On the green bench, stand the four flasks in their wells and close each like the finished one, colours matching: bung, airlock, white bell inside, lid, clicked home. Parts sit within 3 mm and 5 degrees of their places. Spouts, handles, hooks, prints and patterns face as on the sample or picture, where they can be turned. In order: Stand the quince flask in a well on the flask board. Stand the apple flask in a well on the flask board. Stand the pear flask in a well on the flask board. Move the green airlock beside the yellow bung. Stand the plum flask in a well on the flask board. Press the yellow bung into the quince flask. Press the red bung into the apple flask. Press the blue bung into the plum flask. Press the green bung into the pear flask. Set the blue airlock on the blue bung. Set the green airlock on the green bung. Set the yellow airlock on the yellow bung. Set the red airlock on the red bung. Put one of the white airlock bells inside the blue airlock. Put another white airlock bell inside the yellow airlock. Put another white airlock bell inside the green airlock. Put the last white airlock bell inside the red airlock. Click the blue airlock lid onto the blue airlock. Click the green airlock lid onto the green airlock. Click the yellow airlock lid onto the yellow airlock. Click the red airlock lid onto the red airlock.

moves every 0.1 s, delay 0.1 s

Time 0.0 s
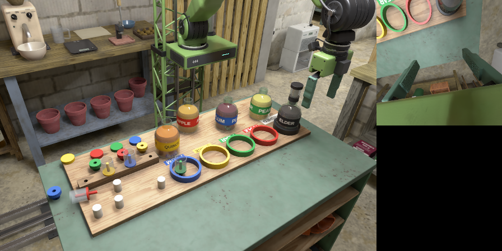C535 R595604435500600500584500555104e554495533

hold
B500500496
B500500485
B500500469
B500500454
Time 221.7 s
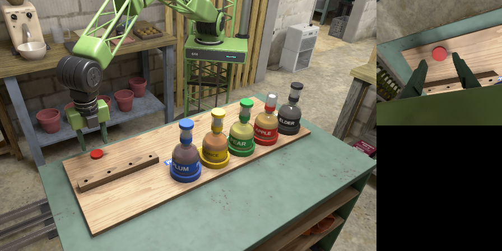C535 R427646426500600500583500556057e468538524

hold
R501508500
R501516501
R501519500
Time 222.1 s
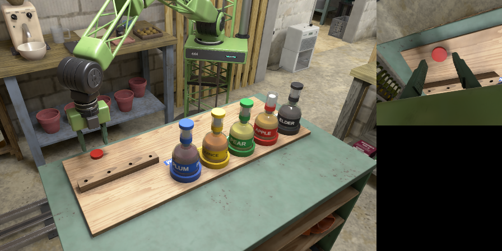C535 R427648426500600500583500555057e468538524

R500516500
R500512500
R500511500500500500491
R500507500
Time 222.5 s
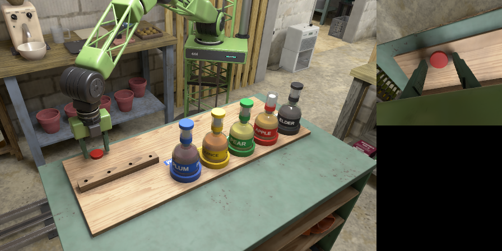C535 R428654426500600500583500555057e468541523

R500505500
hold
R500501500500500500460
R500500500500500500460
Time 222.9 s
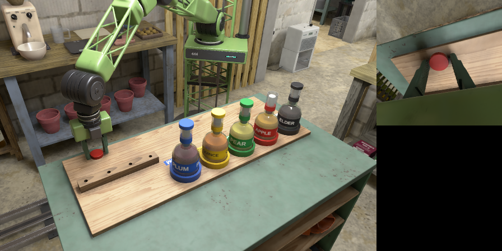C535 R428656426500600500583500555046e467543522

R500500500500500500460
hold
hold
hold
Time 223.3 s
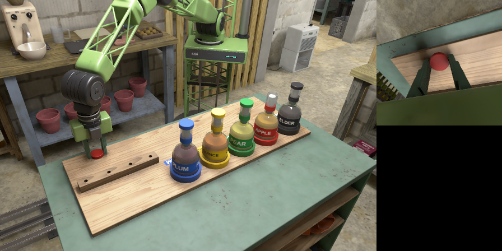C535 R428656426500600500583500555039e467543522

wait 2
R500493500
R501484500
R505477502
R512475504
R527476508
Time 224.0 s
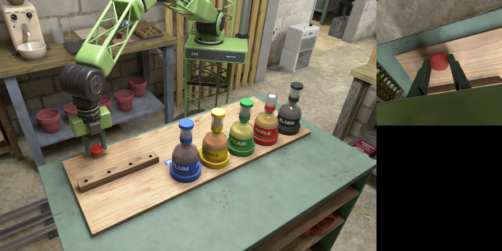C535 R428651426500600500583500555039e468539524

R541479513499500499500
R549481515498500499500
R551481516498500499500
R552482516499500498500
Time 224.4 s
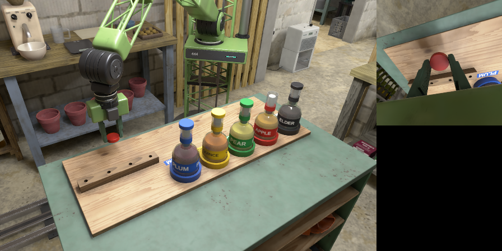C535 R444641431500600498583501555039e478524529

R552482516499500498500
R551482516
R552482516499500499500
R551482516499500498500
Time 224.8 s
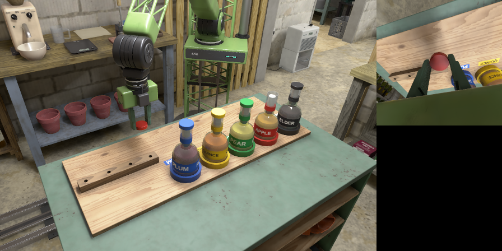C535 R466634438502600496583501555039e491509535

R551482516499500498500
R551482516499500498500
R552482515498500499500
R551482516498500499500
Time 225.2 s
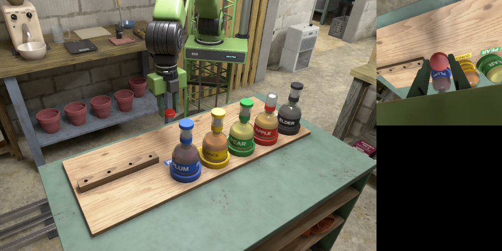C535 R488626445504600494583500555039e503497542

R552482516
R551482516499500498500
R552482515
R552483514499500498500
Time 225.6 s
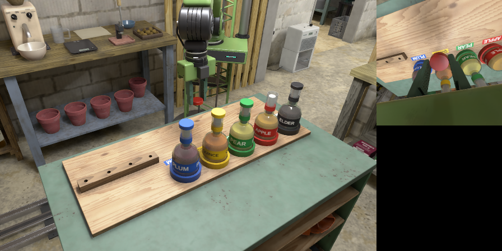C535 R510618452505599491583501555039e516487551

R553484513499500498500
R553484511498500499500
R554485509498499499500
R555487504
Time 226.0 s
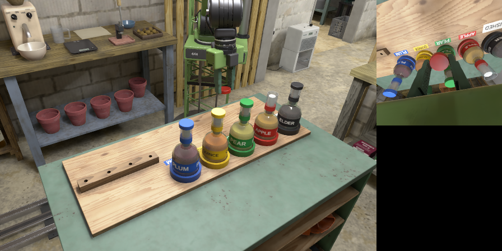C535 R532611458507599489583500555039e528480558

R554488500499500498500
R554491494498500498500
R551494491
R540501491499500499500
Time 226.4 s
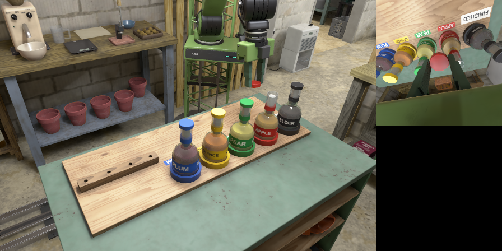C535 R555606459509599487583500556039e539478561

R526506494
R512505497
R504502499
hold
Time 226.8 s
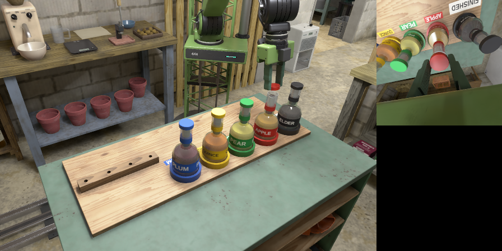C535 R568607456509599486583500555039e546480559

hold
R499504500
R499508500
R499510500
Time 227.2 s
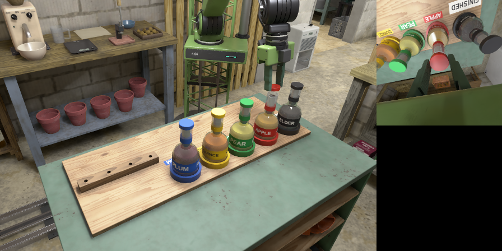C535 R568608456509599486583500556039e546480559

R500508500
R501504498
R502502497
R501502498504500503500
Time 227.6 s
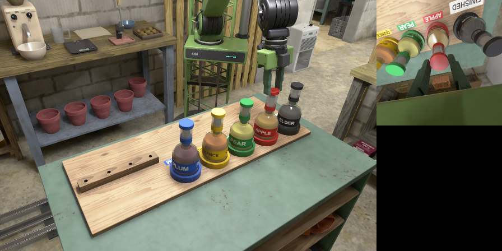C535 R568611456509599486583500556039e546482558

R500504500508500505500
R500505501510500506500
R499504502509500506500
R499504502505500504500
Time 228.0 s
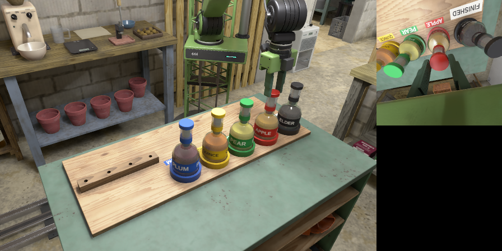C535 R568612456503600497583500556039e548485554

R499504501
hold
hold
hold
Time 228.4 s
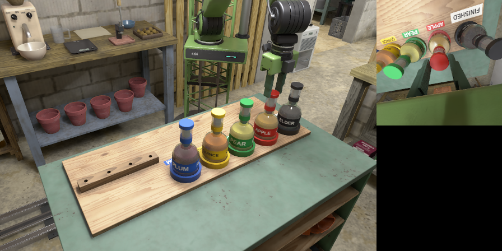C535 R568613456500600499583500556039e550487552

R500501500
R500500500501500500515
hold
R500500500500500500500
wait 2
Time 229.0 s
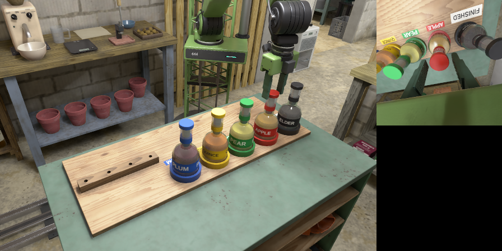C535 R568613456500600500583500556054e550487552

hold
R500496500
R500493500
R500491500
R500491500
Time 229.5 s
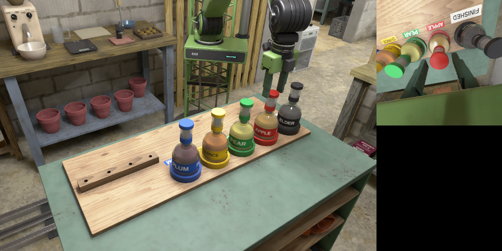C535 R568612456500600500583500556054e550487552

R500494500
R500497500500500500460
R500501499500500500460
R500503500500500500460
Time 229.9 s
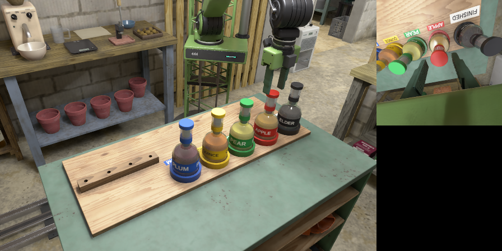C535 R568609456500600500583500556054e549486553

R500506500
R500508500
R500509500
R500508500
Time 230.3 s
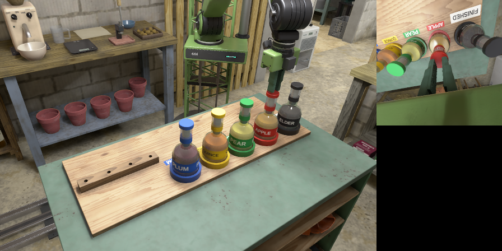C535 R568611456500600500583500556014e550487552

R500508500
R500512500
R500516500
R500520500
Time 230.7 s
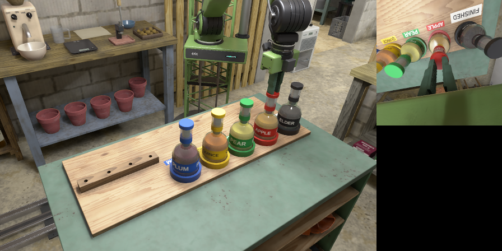C535 R568612456500600499583500556014e550487552

R500521500
R500519500
R500513500
R500507500
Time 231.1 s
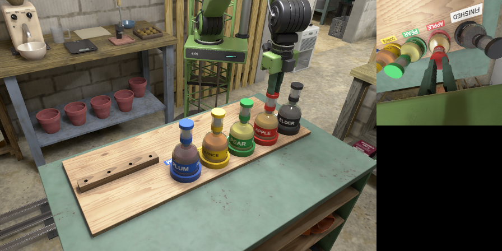C535 R568613456500600499583501556014e550487552

R500505500
R500503500
hold
hold
R500491501500500500540
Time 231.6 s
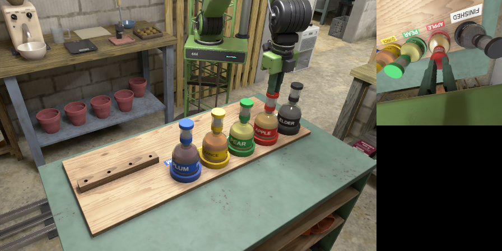C535 R568612456500600500583500556014e550487552

R498478503500500500540
R492468512500500500540
R485469523500500500540
R477477535500500500540
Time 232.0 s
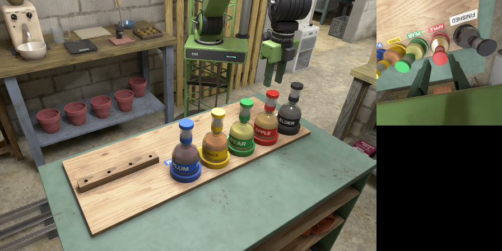C535 R566603459500600500583500556046e548483556

R473484542500500500540
R476491537501500500536
R483494526
R491498513
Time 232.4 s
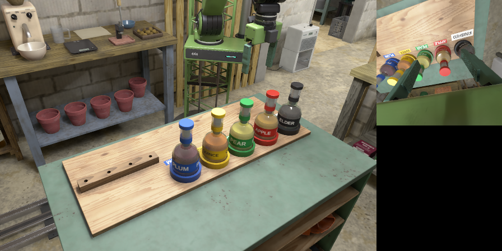C535 R555597475500600500583500556103e542472570

R497499505500500500500
R500500500
hold
hold
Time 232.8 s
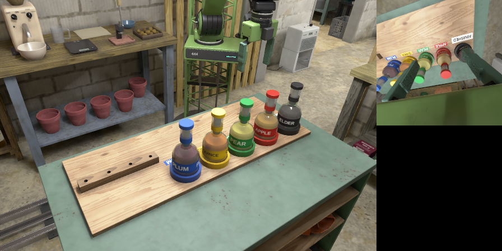C535 R554596477500600500583500556104e541469573

hold
hold
hold
hold
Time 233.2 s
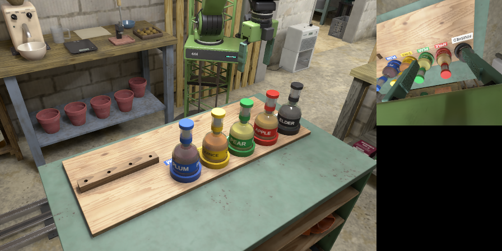C535 R554596477500600500583500556104e541470573

hold
hold
hold
hold
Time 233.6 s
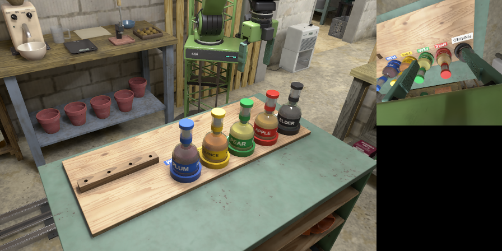C535 R554596477500600500583500556104e541470573

done
